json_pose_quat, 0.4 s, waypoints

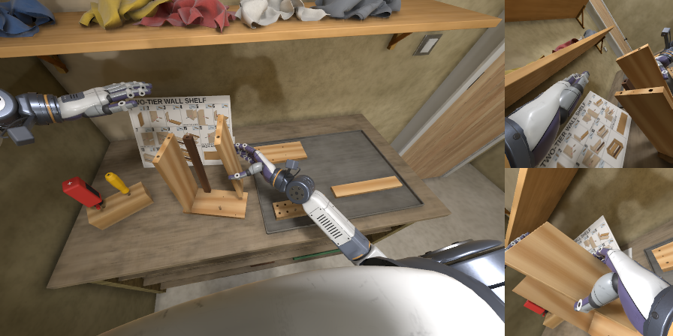R 492 -45 218, 20 97 -13, 98 -19 6, 96, tips 14 -1 125, 21 117 116, 4 117 118, -13 117 116, -28 113 96. L 594 204 352, 21 -48 -85, -35 78 -52, 30, tips 55 -104 75, 27 -144 97, 4 -153 102, -18 -145 97, -40 -123 85. Base. Head -14 52. Camera 123 -19 665, 60 -15 -79, -24 -97 0
{"right": {"position": [0.492, -0.045, 0.218], "rotation": [0.403, -0.566, -0.493, -0.523], "gripper": 0.096, "thumb": [0.014, -0.001, 0.125], "index": [0.021, 0.117, 0.116], "middle": [0.004, 0.117, 0.118], "ring": [-0.013, 0.117, 0.116], "little": [-0.028, 0.113, 0.096]}, "left": {"position": [0.594, 0.204, 0.352], "rotation": [0.056, -0.201, 0.941, -0.266], "gripper": 0.030, "thumb": [0.055, -0.104, 0.075], "index": [0.027, -0.144, 0.097], "middle": [0.004, -0.153, 0.102], "ring": [-0.018, -0.145, 0.097], "little": [-0.040, -0.123, 0.085]}, "base": [0.000, 0.000, 0.000], "head": [-0.243, 0.908]}

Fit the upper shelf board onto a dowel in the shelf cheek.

{"right": {"position": [0.466, 0.014, 0.224], "rotation": [0.414, -0.571, -0.419, -0.573], "gripper": 0.088, "thumb": [0.017, 0.056, 0.115], "index": [0.021, 0.090, 0.123], "middle": [0.004, 0.099, 0.121], "ring": [-0.012, 0.105, 0.120], "little": [-0.028, 0.114, 0.096]}, "left": {"gripper": 0.029, "index": [0.027, -0.143, 0.097], "ring": [-0.017, -0.144, 0.098]}, "head": [-0.241, 0.908]}
